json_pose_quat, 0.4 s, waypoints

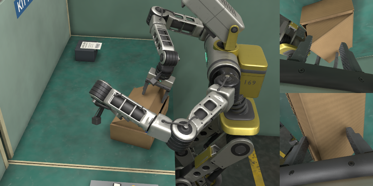R 319 86 143, 25 -5 -97, 95 -21 25, 79. L 425 285 203, -27 -49 -83, 73 -66 16, 57. Base. Camera 286 1234 1028, 6 -79 -60, -99 -10 3
{"right": {"position": [0.319, 0.086, 0.143], "rotation": [0.098, 0.772, 0.622, 0.081], "gripper": 0.079}, "left": {"position": [0.425, 0.285, 0.203], "rotation": [0.184, 0.882, 0.368, -0.228], "gripper": 0.057}, "base": [0.000, 0.000, 0.000]}

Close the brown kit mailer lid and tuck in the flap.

{"right": {"position": [0.319, 0.086, 0.118], "rotation": [0.107, 0.770, 0.623, 0.086], "gripper": 0.084}, "left": {"position": [0.425, 0.286, 0.202]}}
